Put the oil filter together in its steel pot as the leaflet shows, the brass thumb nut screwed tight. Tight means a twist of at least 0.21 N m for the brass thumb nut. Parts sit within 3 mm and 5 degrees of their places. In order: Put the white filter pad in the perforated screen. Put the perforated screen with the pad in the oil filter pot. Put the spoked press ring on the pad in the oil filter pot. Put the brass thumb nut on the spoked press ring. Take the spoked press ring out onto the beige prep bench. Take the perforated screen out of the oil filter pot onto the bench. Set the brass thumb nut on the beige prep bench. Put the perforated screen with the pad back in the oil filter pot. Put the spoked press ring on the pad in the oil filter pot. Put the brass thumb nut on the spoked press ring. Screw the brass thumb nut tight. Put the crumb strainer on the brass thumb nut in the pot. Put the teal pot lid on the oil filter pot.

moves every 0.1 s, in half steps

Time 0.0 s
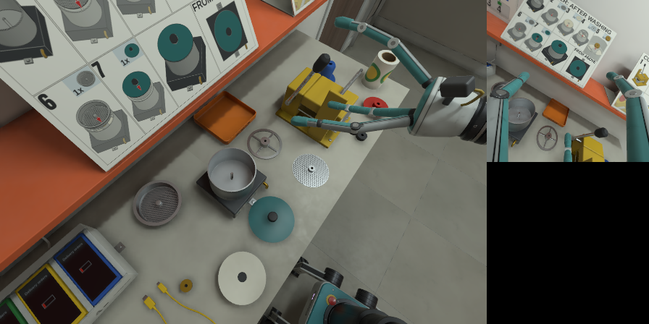C562 R543574329423531556558498581175t500404700i583548700m417548700e675525325

R500498496
hold
R502502496496500500500
R506510494492500500500
R510518494484502499500e518520507
R513528489478502499500e522522507
R517536487470504500500e526526509
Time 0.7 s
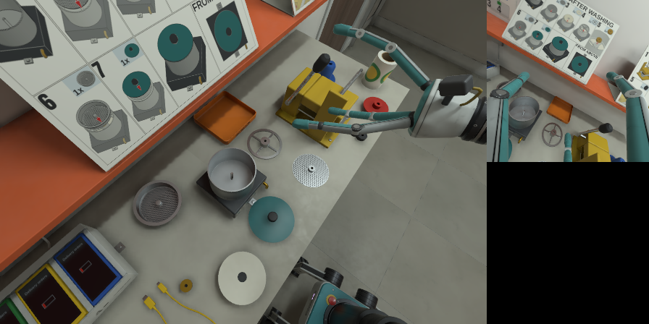C562 R544577328423536554559504581175t500404700i583548700m417548700e676527326

R519546481462504500500e531534512
R523552475452504500500e535542514
R522554465444504501500e537548516
R522554455436506503500e539554518
R519552443430506504500e539560520
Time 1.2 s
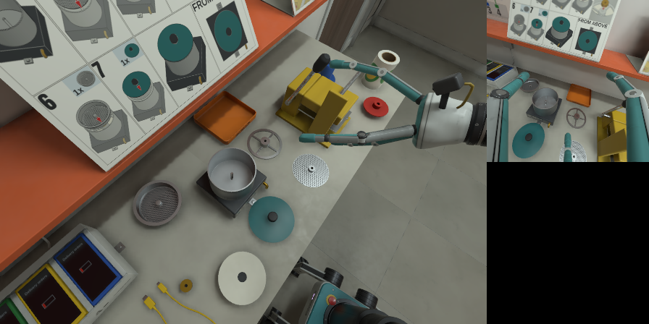C562 R548589322424552540561532572175t500404700i583548700m417548700e682533328

R517548431422508506500e537568522
R514536421414508508500e539574520
R510522411406508511500e539582522
R503504404399510513500e537590524
R495486400391510514500e531598528
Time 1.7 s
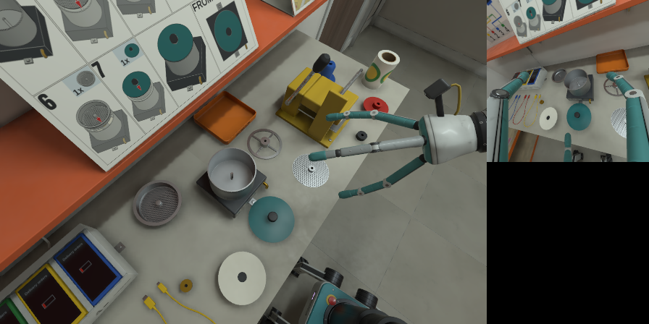C562 R551598304422562508561572534175t500404700i583548700m417548700e689545331

R489464402385512514500e526606531
R483442411381512516500e517612529
R478420423375512516500e512618529
R471404441371514515500e504624534
R466394464364514511500e488628533
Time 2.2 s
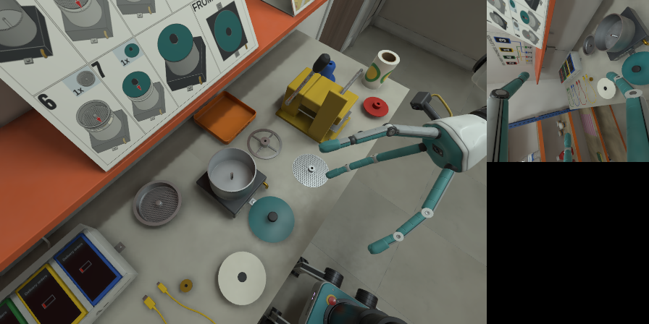C562 R548584284414540468551575458175t500404700i583548700m417548700e693563336

R459390488360514505500e478624533
R451396515358514501500
R440410539357516493500
R427436558357516485500e443606529
R413466566359514477500e433598527
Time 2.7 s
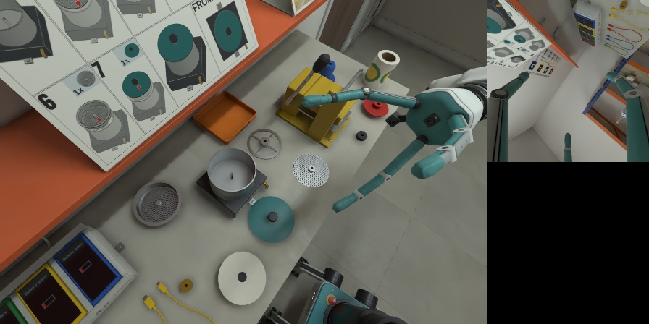C562 R538562288409499458542498409175t500404700i583548700m417548700e686586342

R401504567360512469500
R389546560366510459500
R384586540369508449500e407578519
R379622514377506438500e401568517
R381652482384502428500e395558513
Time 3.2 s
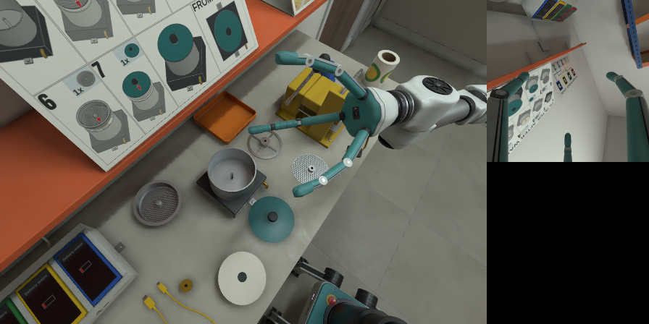C562 R515572301405492471521413456175t500404700i583548700m417548700e667602347

R385668450396500421500e386540512
R394672417406498415500
R402662389419496412500e358502505
R417642370434496413500e352480501
R433616365450496418500e350458496
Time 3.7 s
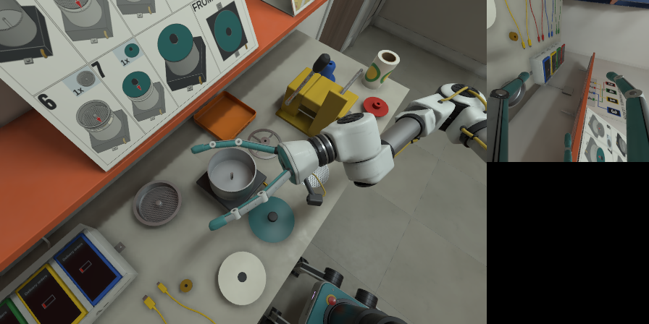C562 R493609284411526463464409522175t500404700i583548700m417548700e638608349

R449596366464496422500e351440488
R466580374476498425500e359426481
R480572381486500429500e366414473
R497566392494502430500e376406464
R509562407503506434500e390402460
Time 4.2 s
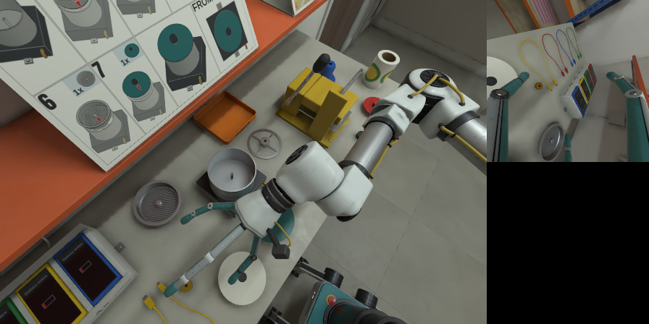C562 R486630258435560454424446537175t500404700i583548700m417548700e607594344

R520558423509508435500e399398453
R529554438515510439500e407400447
R536548454517512443500e419396442
R541540470521514447500e431402441
R541532484524516453500e441404439
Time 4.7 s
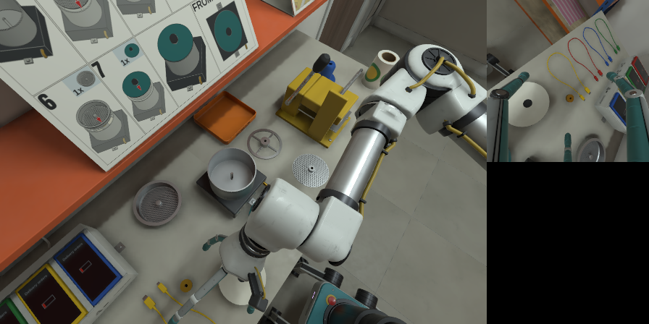C562 R494643246464586464411480541175t500404700i583548700m417548700e588572333

R542526494526518457500
R540520502526520463500e457418438
R538512508526520467500e465422440
R535506512525518471500e473424443
R533502514523516475500e475438445
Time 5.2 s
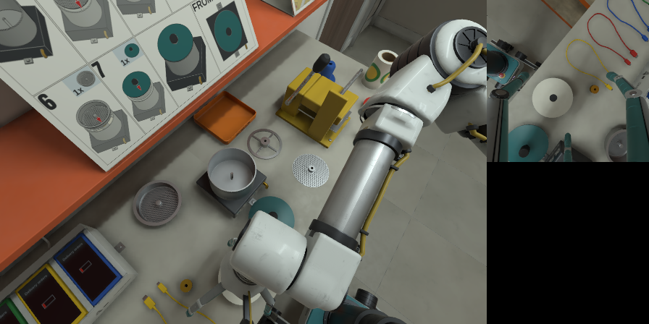C562 R504649248487598484414496551175t500404700i583548700m417548700e578555320

R529500515521516479500e482448453
R525498513519514483500e484460459
R521496511517512487500e486472467
R514494509513508489500e491476472
R510496507510506494500e497482484
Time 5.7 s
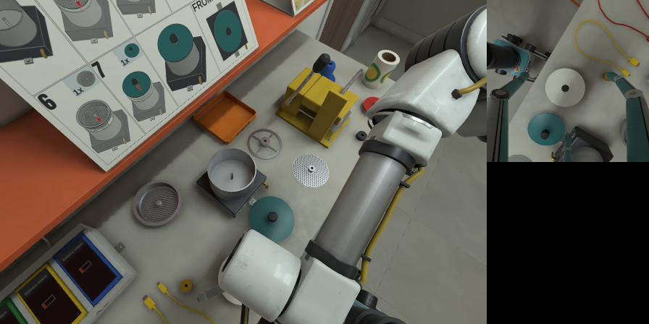C562 R510649252498600498419500559175t500404700i583548700m417548700e575546312

Re497490490
R504498498502502498500
hold
hold
hold
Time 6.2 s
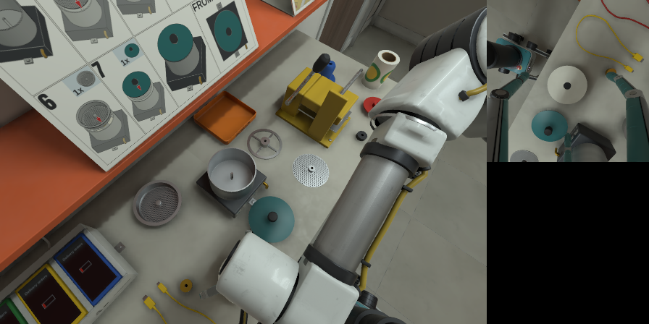C562 R510649253500600500420500560175t500404700i583548700m417548700e575544310

R502498498
Rt500501500i499500500m501500500
R502504498t500505501i494497502m506497502
R500514498t500501500i499500500m501500500
R502522496t500502500i499499500m501499500
R500528496t500515504i481489505m518489505
R502528496t500502499i499499499m501499499
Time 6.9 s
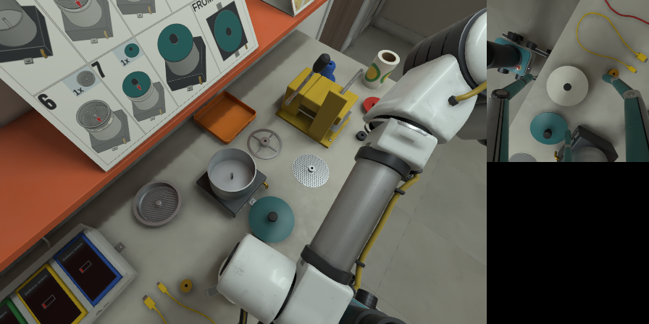C562 R510652253500600500420500560152t500416702i570541703m429541703e574546310

R500528498t500500498i501500498m499500498
R500526498t500497497i505503496m495503496
R500526498t500504501i496498501m504498501
R502526496t500519503i478487504m522487504
R502528496t500503500i498499500m502499500
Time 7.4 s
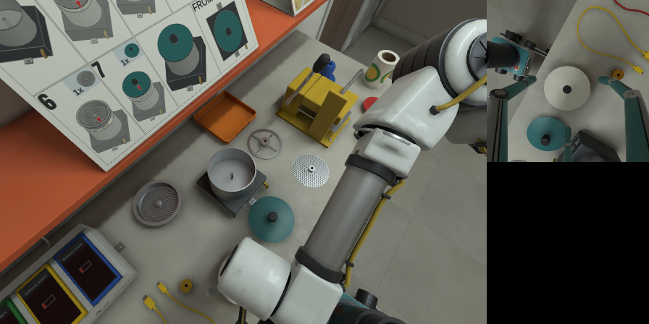C562 R510659253500600500420500560134t500424702i562536703m437536703e572549310

R502528496t500499498i502501497m498501497
R500528498t500501500i500500499m500500499e492512496
R500528498t500499500i503502499m497502499
R500530498t500501500i499499500m501499500
R502532496t500511501i486492501m514492501
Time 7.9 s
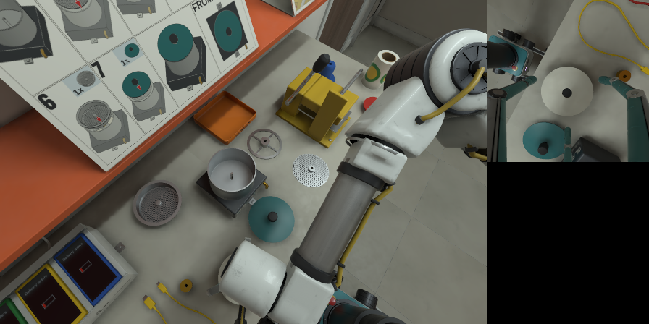C562 R510665253500600500420500560143t500421700i567539700m433539700e571552310

R500534498t500501499i500500499m501500499
R500534498t500498499i504502499m496502499
R500532498
R502524498
R500514498
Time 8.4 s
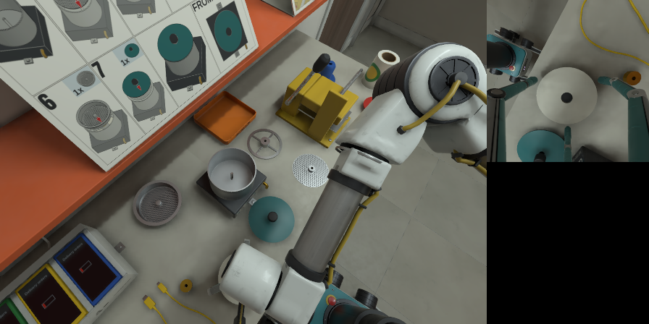C562 R510672253500600500420500560142t500422700i567538700m433539700e569556310

hold
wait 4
R502498496
R502496496
hold
R502496496
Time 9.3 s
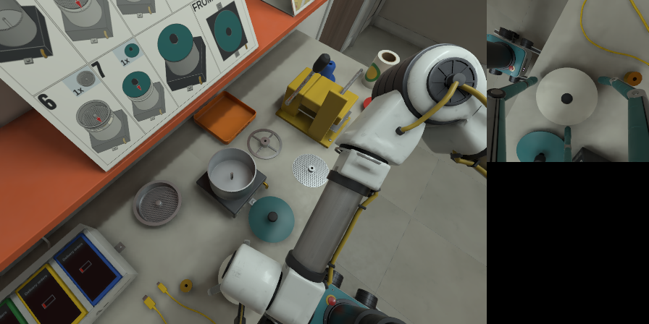C562 R510672253500600500420500560142t500422700i567538700m433539700e569557310

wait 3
R502496498
R504496498t500502500i498499500m502499500
Rt500508500i493496500m507497500
Rt500511500i490495500m510495500
Rt500511500i490495500m510494500
Rt500502500i498499500m502498500
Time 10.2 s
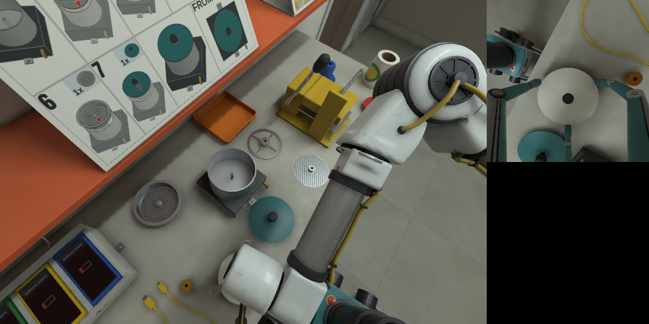C562 R511672253500600500420500560124t500432699i559535700m440535700e569557310

Rt500505501i493495501m507496501
Rt500510501i487491501m513492501
Rt500512501i485491501m515492501
R500494496
R500480496t500511500
R502466500
R513454513e523468513
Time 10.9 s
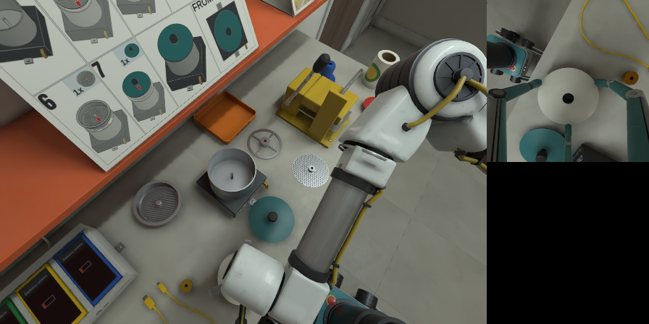C562 R511669253500600500420500560123t500433700i559534700m442534700e569555310

R524454531e535468528
R543466558e553474549
R560482581e570482569
R573494598e582488578
R575500602e590492580
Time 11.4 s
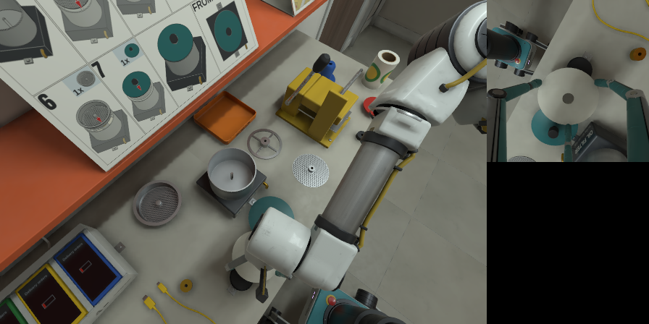C562 R522664268500600500420500560122t500433699i559534700m442534700e581549320

R577502602e594496575
R575502602
R575502602
R575502602
R575502602e616538570
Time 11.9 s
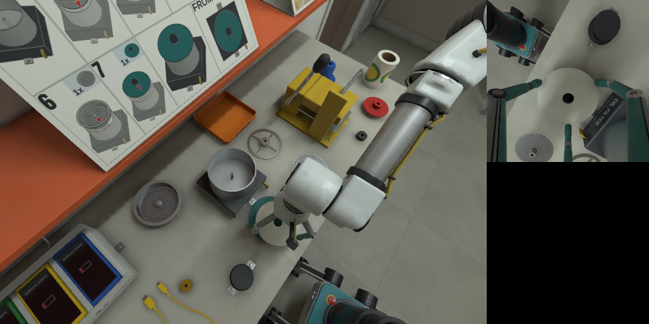C562 R538664290500600499420500560122t500433699i559534700m442534700e603550336

R575502602e624548568
R577502602e629566564
R575502602
R575502602i486490501e632562541
R575502602e628560530
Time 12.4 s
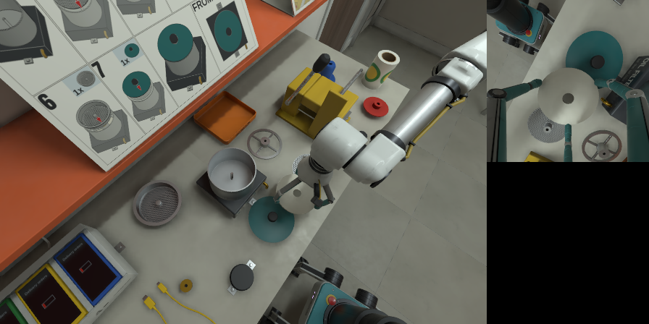C562 R554665312499600499420500560122t500433699i559534700m442534700e630561348

R575502602e625554520
R575502602
R569508595e610550504
R560514581e590548499
R541524554
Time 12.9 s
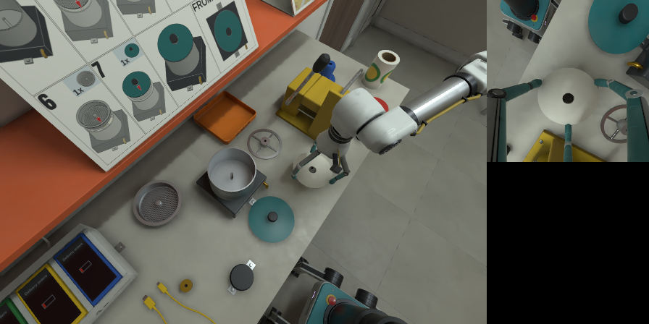C562 R569667333500600499420500560123t500433699i559534700m442535700e655572350

R521530527
R506524508
R500514500
R500504496502500500500
R502500496
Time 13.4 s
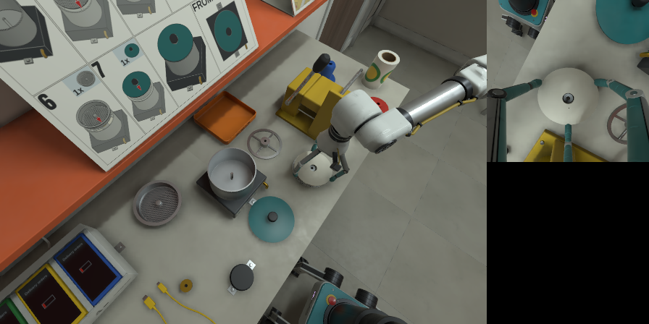C562 R570672335500600500420500560123t500433699i559534700m442535700e658575350

hold
hold
R502498502
R502500506
R502502506
R500506502
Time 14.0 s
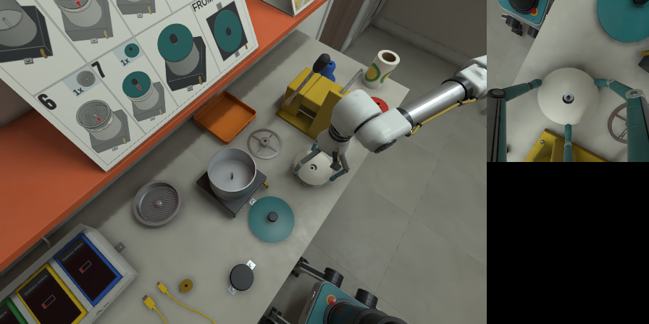C562 R571672336500600500420500560123t500433699i559534700m442535700e658575350

R500508498
R500510498
R500512498
R500514498
R500516496
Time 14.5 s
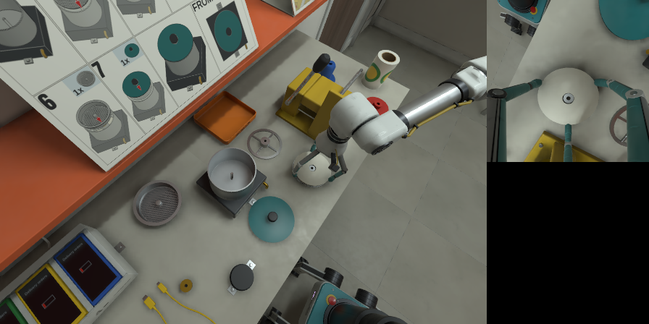C562 R571675337500600500420500560123t500433699i559534700m442535700e657576350

R500514496
R502508498
hold
hold
hold
